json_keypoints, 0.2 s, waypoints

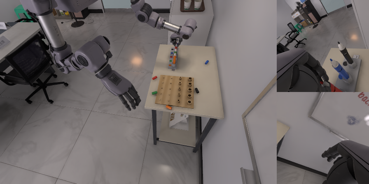R 380 -280 357, 0 0 -100, 100 0 0, 96, tips 15 -12 123, 26 105 124, 5 106 125, -16 106 122, -40 102 103. L 348 478 138, 0 0 -100, 93 -38 0, 8, tips 15 -34 124, 21 -58 125, 5 -56 126, -11 -40 66, -27 -38 59. Base. Camera 658 -564 849, -38 51 -77, 87 49 -10
{"right": {"points": [380.3, -279.6, 477.1, 322.2, -279.9, 357.1, 438.2, -280.0, 357.0], "thumb": [15.0, -12.1, 123.1], "index": [25.9, 105.4, 124.4], "middle": [5.0, 106.3, 125.3], "ring": [-16.1, 106.2, 121.7], "little": [-39.7, 102.0, 103.2]}, "left": {"points": [347.7, 477.7, 258.5, 360.7, 472.5, 138.5, 334.5, 483.2, 138.5], "thumb": [15.5, -34.0, 124.5], "index": [21.4, -58.3, 125.0], "middle": [5.0, -56.1, 125.9], "ring": [-11.3, -39.8, 65.7], "little": [-27.0, -37.6, 59.5]}, "base": [0.0, 0.0, 0.000]}

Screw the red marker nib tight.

{"right": {"points": [379.9, -279.9, 477.0, 321.8, -280.2, 357.1, 437.8, -280.4, 357.0]}, "left": {"points": [346.8, 476.5, 257.3, 356.8, 467.1, 137.3, 336.7, 486.2, 137.3], "thumb": [14.5, -33.1, 124.2], "index": [21.5, -54.9, 125.0], "middle": [5.0, -56.4, 125.5], "ring": [-11.5, -39.9, 65.4], "little": [-27.1, -37.5, 59.5]}, "base": [0.0, -0.2, 0.000]}
